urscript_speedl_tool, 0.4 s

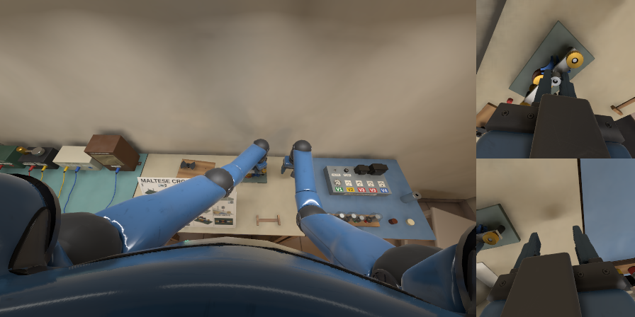R 277 851 426, 0 100 0, 100 0 -8, 60. L 101 870 446, 0 100 0, 47 0 -88, 18. Base. Camera 941, 0 86 51, 100 0 0

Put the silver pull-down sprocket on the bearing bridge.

speedl(in_tool([0.000, 0.000, 0.000, 0.00, 0.00, 0.00]), a=5) # right
rq_move(93) # right
speedl(in_tool([0.000, 0.000, 0.005, 0.00, 0.00, 0.00]), a=5) # left
rq_move(165) # left
set_base([0.000, 0.000, 0.000])
